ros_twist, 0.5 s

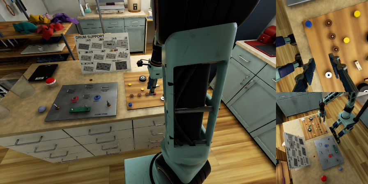R 437 -19 126, 0 9 -100, 100 -3 0, 43. Base. Camera -2 123 611, 66 -10 -74, -15 -99 0

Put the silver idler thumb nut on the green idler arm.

twist: {linear: {x: 0.006, y: -0.163, z: -0.077}, angular: {x: -0.14, y: 0.00, z: 0.01}}
gripper: {position: 0.043}
cmd_vel: {linear: {x: 0.000, y: 0.000}, angular: {z: 0.000}}
